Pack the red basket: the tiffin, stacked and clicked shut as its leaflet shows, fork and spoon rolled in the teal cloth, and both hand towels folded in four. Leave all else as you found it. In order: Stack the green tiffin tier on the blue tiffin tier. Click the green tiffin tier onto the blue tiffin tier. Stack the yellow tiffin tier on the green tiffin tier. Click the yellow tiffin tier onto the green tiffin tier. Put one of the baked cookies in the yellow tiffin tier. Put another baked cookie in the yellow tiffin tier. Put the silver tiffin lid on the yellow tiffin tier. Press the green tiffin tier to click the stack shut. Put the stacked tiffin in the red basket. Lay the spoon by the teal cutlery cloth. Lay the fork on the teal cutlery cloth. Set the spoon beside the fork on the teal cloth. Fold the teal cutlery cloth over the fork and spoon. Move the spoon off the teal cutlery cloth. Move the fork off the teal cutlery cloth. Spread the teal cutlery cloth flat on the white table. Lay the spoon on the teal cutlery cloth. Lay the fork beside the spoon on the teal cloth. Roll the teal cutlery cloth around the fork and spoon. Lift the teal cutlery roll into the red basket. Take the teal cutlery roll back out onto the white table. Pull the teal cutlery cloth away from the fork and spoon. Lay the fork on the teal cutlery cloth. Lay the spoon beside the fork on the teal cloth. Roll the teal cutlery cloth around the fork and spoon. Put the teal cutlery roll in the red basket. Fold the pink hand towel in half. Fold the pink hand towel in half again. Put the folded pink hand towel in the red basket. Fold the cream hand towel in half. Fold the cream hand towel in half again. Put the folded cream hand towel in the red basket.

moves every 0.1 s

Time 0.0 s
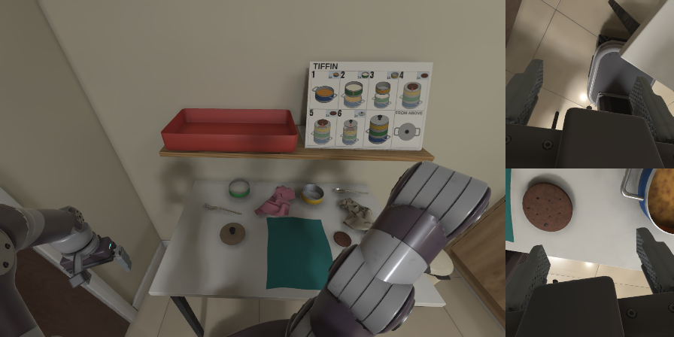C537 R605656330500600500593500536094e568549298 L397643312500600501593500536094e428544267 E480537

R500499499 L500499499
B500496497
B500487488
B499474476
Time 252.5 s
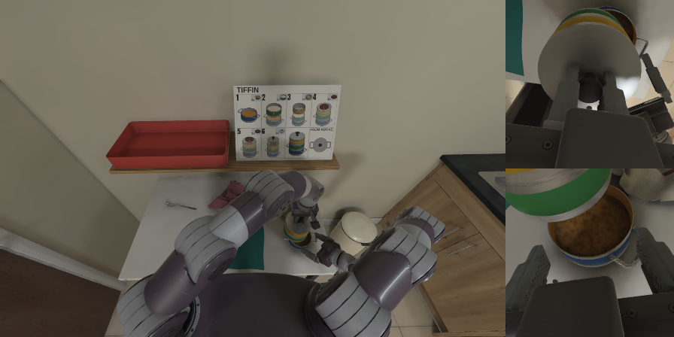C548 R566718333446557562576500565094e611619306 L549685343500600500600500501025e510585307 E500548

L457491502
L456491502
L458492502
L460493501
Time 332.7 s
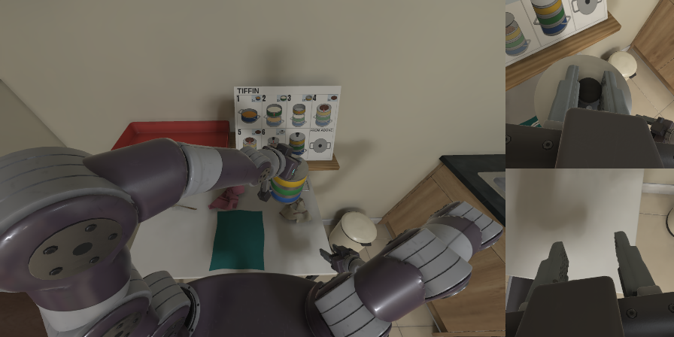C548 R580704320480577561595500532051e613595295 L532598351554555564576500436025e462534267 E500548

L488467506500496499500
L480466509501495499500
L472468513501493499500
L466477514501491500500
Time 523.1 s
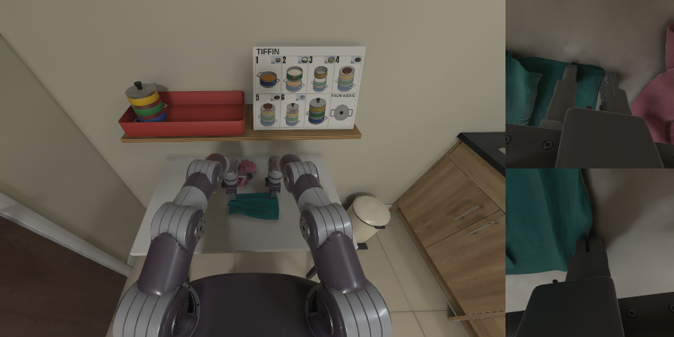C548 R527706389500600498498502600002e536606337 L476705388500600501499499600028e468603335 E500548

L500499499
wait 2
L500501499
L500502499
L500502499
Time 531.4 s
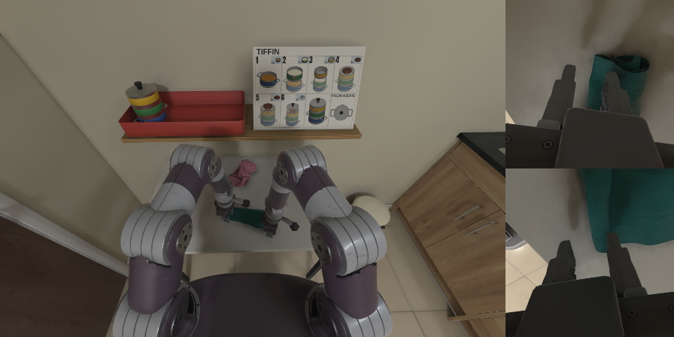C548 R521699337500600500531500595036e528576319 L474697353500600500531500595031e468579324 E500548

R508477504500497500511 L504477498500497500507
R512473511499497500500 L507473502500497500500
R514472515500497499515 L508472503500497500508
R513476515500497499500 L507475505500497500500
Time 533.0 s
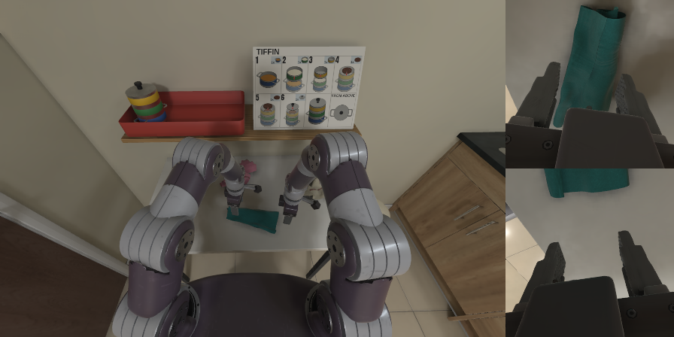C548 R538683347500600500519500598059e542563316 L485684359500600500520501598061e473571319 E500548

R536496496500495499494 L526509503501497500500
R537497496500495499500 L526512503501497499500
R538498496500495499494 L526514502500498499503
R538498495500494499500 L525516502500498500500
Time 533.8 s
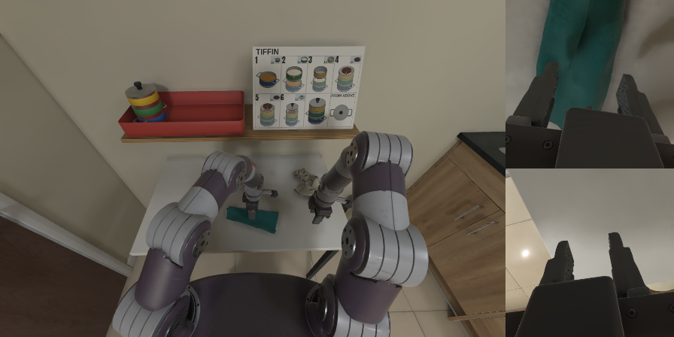C548 R567681345499600500502500600040e560562314 L502698361500600500515500599064e484585323 E500548

R511499498500496499500 L500517499
R507499498500497499500 L499514499
R504499498 L499511499
R502499499 L499507499
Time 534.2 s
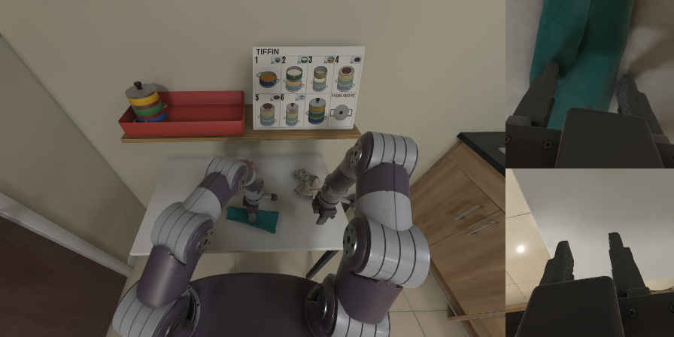C548 R570681344500600500498500600040e562562313 L503703361500600500515500599064e485590324 E500548

L499504499
hold
hold
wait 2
L500500500500500500496
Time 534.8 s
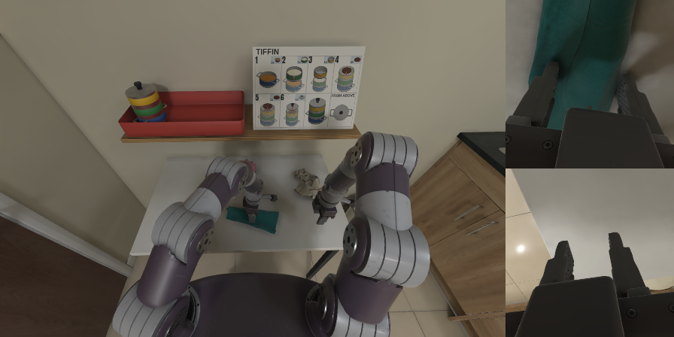C548 R570681344501600500498500600040e562562314 L503705361500600500515500599064e485591325 E500548

hold
L499500499500500500496
hold
L499500499500500500496
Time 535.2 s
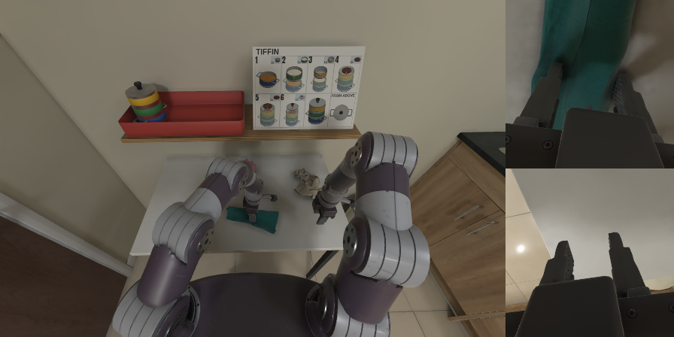C548 R570681344501600500498500600040e562562314 L503705361500600500515500599056e485591325 E500548

hold
L500499499500500500496
hold
L499499499500500500496
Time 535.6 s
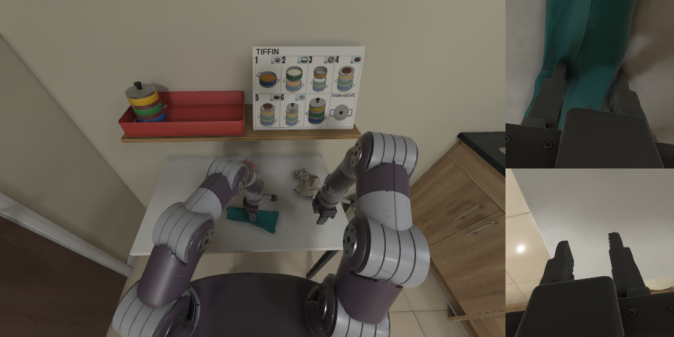C548 R570681344501600500498500600040e562562314 L503705361500600500515500599048e486591325 E500548

hold
L499500499500500500496
hold
L499499499500500500496
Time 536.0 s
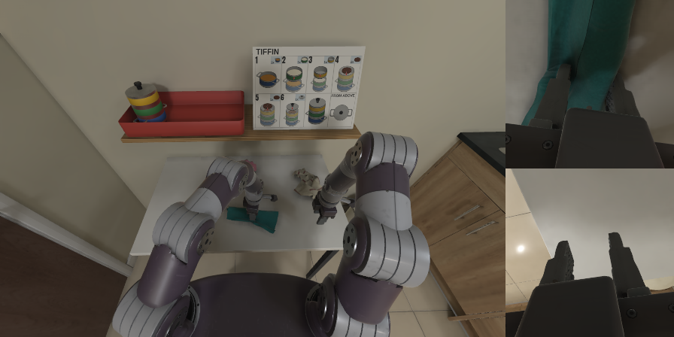C548 R570681344501600500498500600040e562562314 L503705361500600500515500599040e486591325 E500548

hold
L499499499500500500496
hold
L500499499501500500496
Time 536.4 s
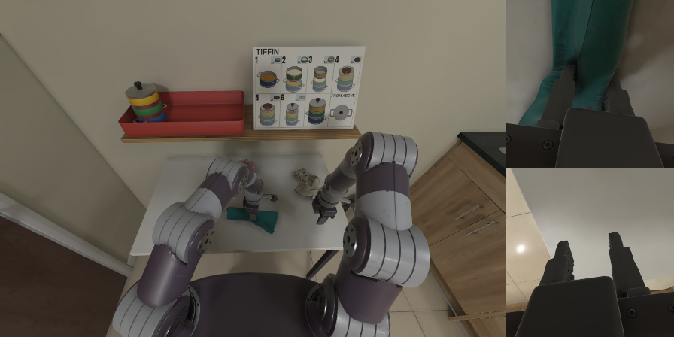C548 R570681344501600500498500600040e562562314 L503705361500600500515500599032e486591325 E500548

hold
L499499499500500499496
L499499500
L499500500500500500496
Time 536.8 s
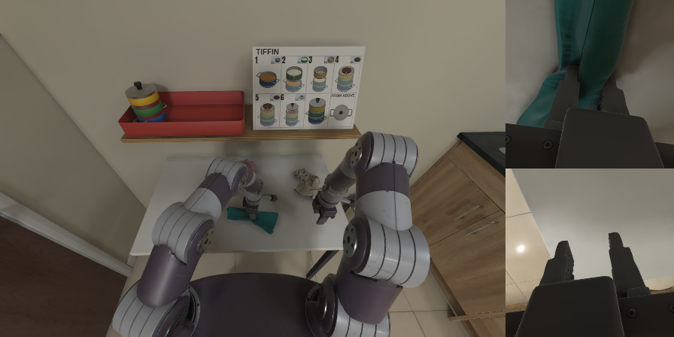C548 R570681344500600500498500600040e562562314 L503705361500600500515500599024e485591325 E500548

hold
L500499499500500500496
hold
L499500499500500500496
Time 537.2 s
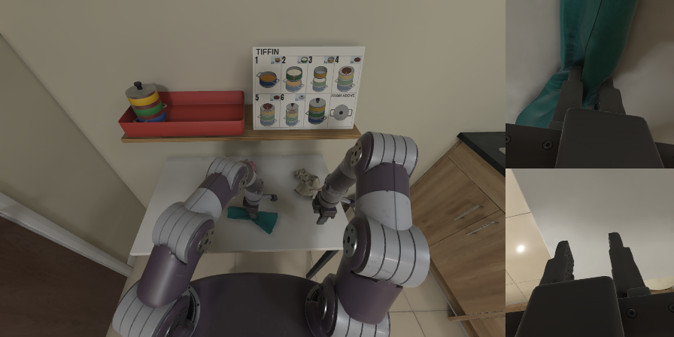C548 R570681344501600500498500600040e562562314 L503705361500600500515500599019e486591325 E500548

hold
L499500499500500500496
hold
hold
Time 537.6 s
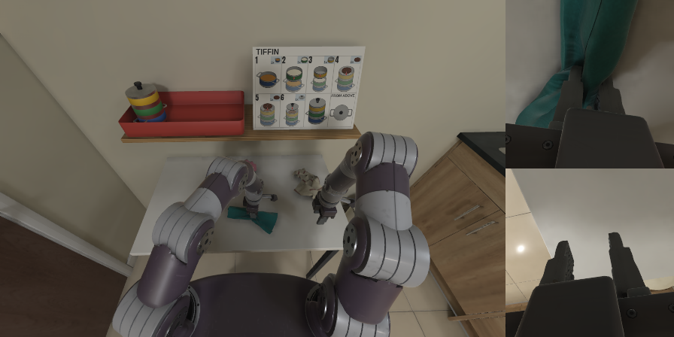C548 R570681344501600500498500600040e562562314 L503705361500600500515500599018e485591325 E500548

hold
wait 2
L499501499500500500505
hold
hold
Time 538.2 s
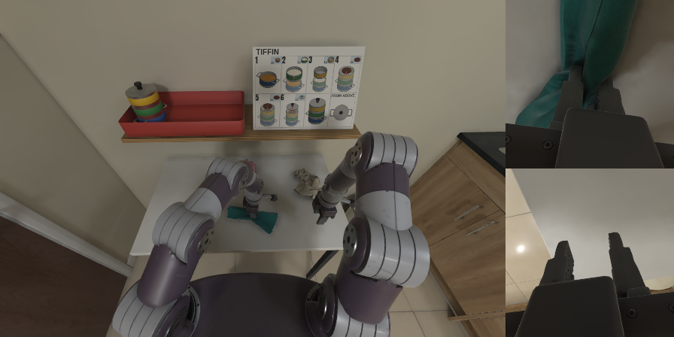C548 R570681345501600500498500600040e562562314 L503705361500600500515500599018e486591325 E500548

hold
hold
hold
hold
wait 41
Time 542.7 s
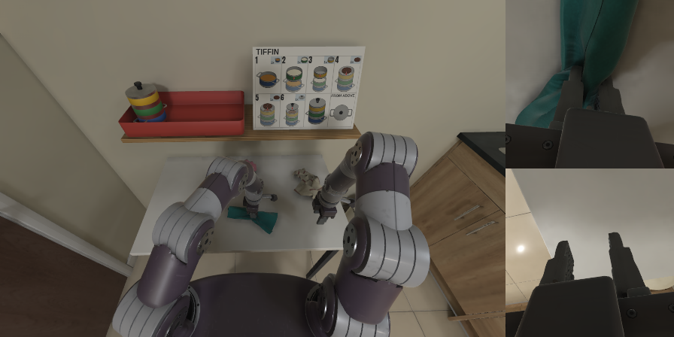C548 R570681345501600500498500600040e562562314 L503705361500600500515500599018e486591325 E500548

hold
hold
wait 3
L499498499
L499496499
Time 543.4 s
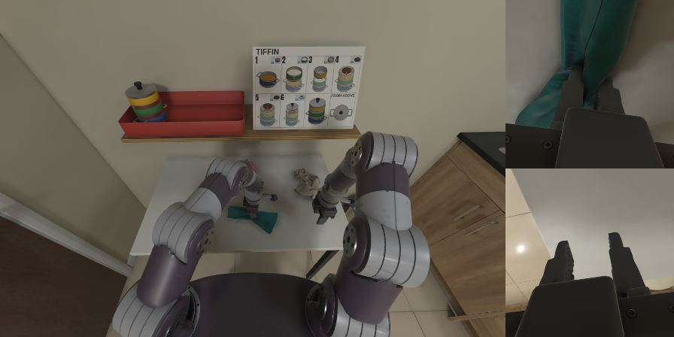C548 R570681344501600500498500600040e562562314 L503704361500600500515500599018e485591325 E500548

L498492499
L498488499501499500500
L499485501506498500505
L498484502510498499505
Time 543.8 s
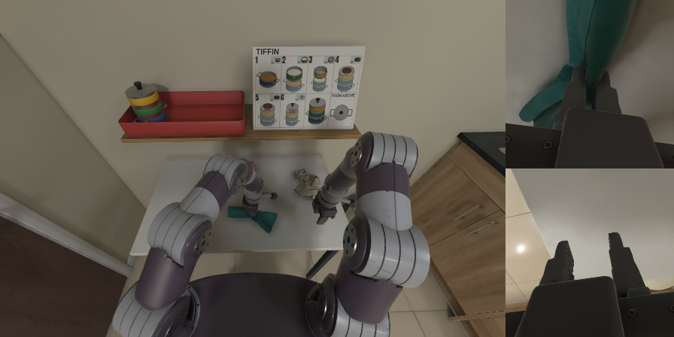C548 R570681344501600500498500600040e562562313 L502700361500600505513495599013e485587323 E500548

L497483503513498499505
L496481503514497499500
L496479502514497498500
L496478501513497498500
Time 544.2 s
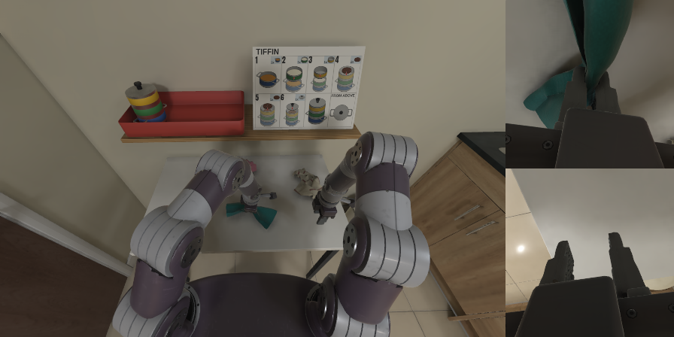C548 R570681344500600500498500600040e562562314 L501692363502597525509475596012e484578317 E500548

L496482500511498498500
L496486501508499499500
L497492500504499500500
L498497500502499500500
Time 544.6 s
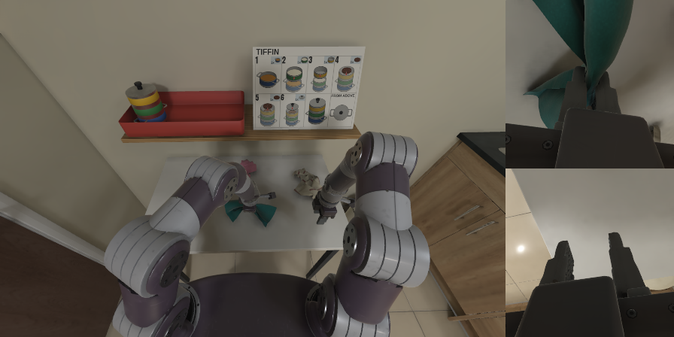C548 R570681345501600500498500600040e563562314 L500687363502594534507466594012e481576310 E500548

hold
hold
L500498499
hold
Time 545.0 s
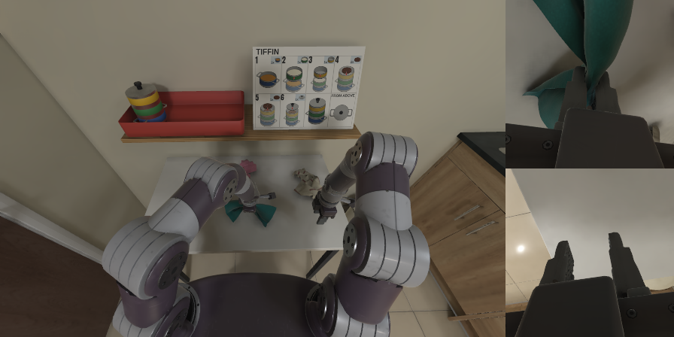C548 R570681344501600500498500600040e562562314 L500687363502594534507465594012e481576309 E500548

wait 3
R499498499 L499498499
R499494499e500495501 L499494499e500495501
R499487499e500488501 L499487499e500488502
R500480499e501481501 L500480499e501481502
